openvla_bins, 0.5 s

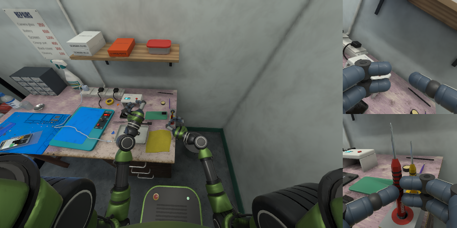R 5 31 746, -41 -67 62, 91 -31 27, 1, tips 0 -9 130, 12 8 131, -12 9 130. L -212 -69 651, -28 -74 61, 86 -47 -18, 20, tips 0 19 130, 12 -18 131, -12 -18 131. Base. Head 2 52. Camera 1328, 0 -62 -78

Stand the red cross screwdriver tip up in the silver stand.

128 134 135 128 128 128 0 128 128 128 128 128 128 128 128 128 128 128 128 128 128 128 40 128 128 128 128 128 128 128 128 128 128 128 128 128 128
